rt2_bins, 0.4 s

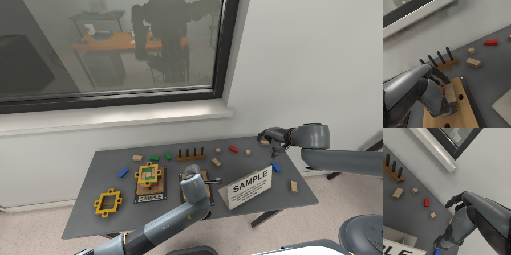R 468 -392 989, 2 -8 -100, 99 12 1, 55, tips 17 -2 124, 28 95 125, 6 44 75, -13 40 67. L 423 -84 847, 0 -21 -98, -99 -15 3, 30, tips 16 -15 124, 26 -78 125, 6 -45 63, -14 -43 56. Base. Camera 128 -11 1517, 68 -9 -72, -13 -99 0

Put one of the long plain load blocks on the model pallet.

0 179 165 94 94 118 182 108 128 128 128 128 128 128 128 128 128 128 128 128 128 129 131 128 128 128 148 129 135 128 129 121 128 128 129 132 128 129 132 128 128 128
